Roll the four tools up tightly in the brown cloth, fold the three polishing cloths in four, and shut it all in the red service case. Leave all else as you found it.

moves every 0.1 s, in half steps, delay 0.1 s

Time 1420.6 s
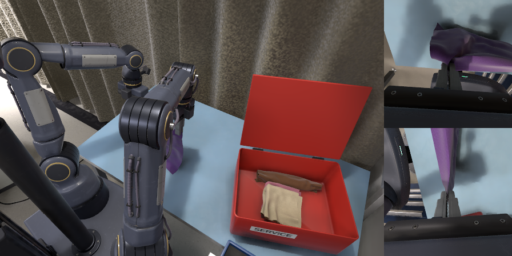C546 R491665404492599485553517583002e480586338 L446665429491599485585500447002e389583395

hold
hold
hold
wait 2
R499496496500500502500 L497494496
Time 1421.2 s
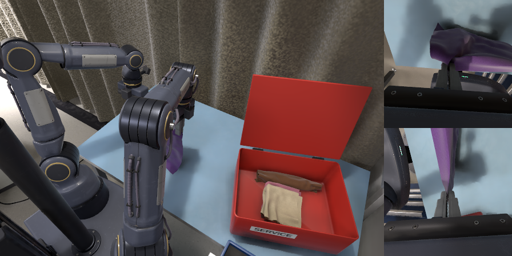C546 R491665404492599486553517583002e480586338 L446665429491599485585500447002e389583395

R497492494 L497488494502502502500
R495484493503500504500 L497478492505502503500
R494480491505500505500 L496470490505502505500
R494476487507500507500 L494460489505502507500
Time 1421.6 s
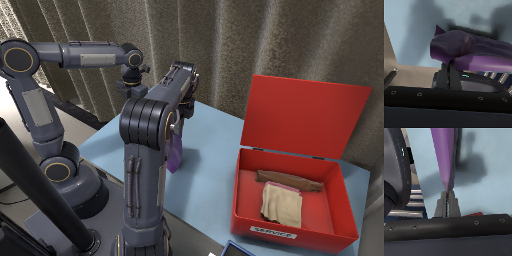C546 R490663403490599487553517583002e480586337 L445662428490599487584502446002e388583394

R493472485507502507500 L494456487507502507500
R491470485507502507500 L493456485507502507500
R489472484505500507500 L491458481507502507500
R486476480505500505500 L486464478507500505500
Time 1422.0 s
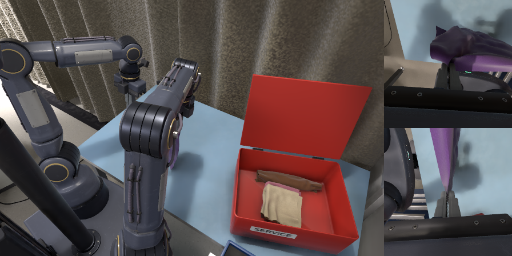C546 R488657400484598492553515584002e482583329 L444652425484598493583509445002e385582392

R483480473507500503500 L483470473507500503500
R478484465506500501500 L478478465504502501500
R475488460504500499500 L475484460504502499500
R474490456 L472490456504500499500
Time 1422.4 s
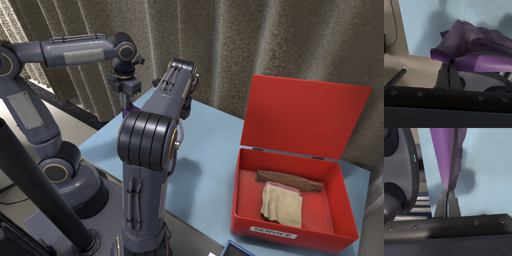C546 R485654395483598496553513584002e483581322 L440648420483599496583512445002e380583390

R472490454504500497500 L472492454504500499500
R472490454 L472490454504500499500
R472490456504500497500 L474490456504500497500
R477492461504500497500 L477492461
